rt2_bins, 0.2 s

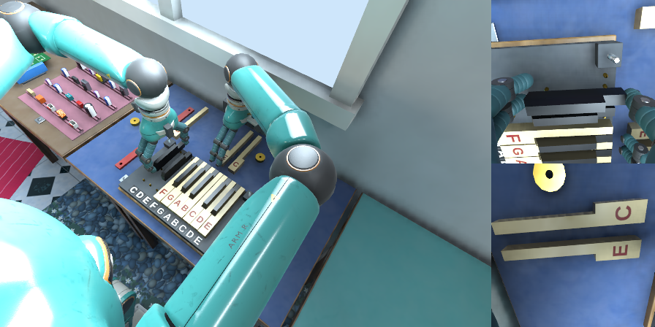R 587 -1 34, -1 0 -100, -100 3 1, 126, tips 0 -89 136, 12 88 138, -12 88 138. L 426 101 64, 1 3 -100, 99 -11 1, 92, tips 0 59 145, 12 -47 147, -12 -54 146. Base. Camera 188 -275 619, 50 29 -82, 59 -81 7

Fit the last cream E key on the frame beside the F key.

0 128 128 125 128 128 128 0 128 128 128 128 128 128 128 128 128 126 129 126 128 128 128 99 128 127 128 128 129 128 128 129 128 128 128 128
